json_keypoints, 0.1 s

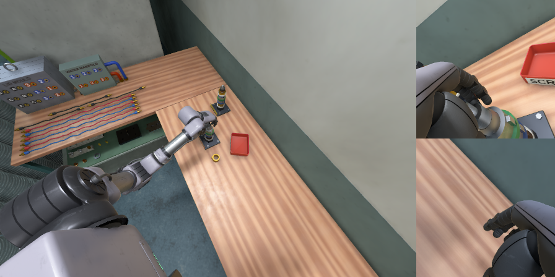R 291 -414 102, 0 0 -100, 100 0 0, 96, tips 15 -12 123, 26 105 124, 5 106 125, -16 106 122, -40 102 103. L 513 381 146, 3 0 -100, -100 0 -3, 54, tips 15 -12 124, 24 -81 125, 5 -81 126, -11 -40 66, -27 -38 59. Base. Head 48 62. Camera 203 47 879, 31 34 -89, 74 -67 0
{"right": {"points": [290.9, -413.7, 222.3, 232.8, -413.8, 102.3, 348.8, -413.8, 102.3], "thumb": [15.0, -12.0, 123.1], "index": [25.9, 105.4, 124.4], "middle": [5.0, 106.3, 125.3], "ring": [-16.1, 106.2, 121.7], "little": [-39.7, 102.0, 103.2]}, "left": {"points": [509.9, 380.3, 266.4, 476.4, 380.7, 145.5, 550.0, 380.7, 147.4], "thumb": [14.8, -12.4, 124.5], "index": [23.6, -80.8, 125.5], "middle": [5.0, -81.2, 125.5], "ring": [-11.3, -40.4, 65.5], "little": [-27.0, -37.6, 59.3]}, "base": [0.0, 0.0, 0.000], "head": [0.834, 1.087]}

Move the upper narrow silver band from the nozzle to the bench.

{"right": {"points": [290.8, -413.3, 222.1, 232.7, -413.3, 102.1, 348.7, -413.3, 102.1]}, "left": {"points": [510.0, 378.6, 265.9, 476.2, 378.9, 145.0, 550.0, 378.9, 146.9], "thumb": [14.8, -12.7, 124.5], "index": [23.1, -81.1, 125.5], "middle": [5.0, -81.3, 125.5], "ring": [-11.5, -40.4, 65.6], "little": [-27.3, -37.5, 58.6]}, "base": [0.1, 0.1, 0.000], "head": [0.832, 1.087]}
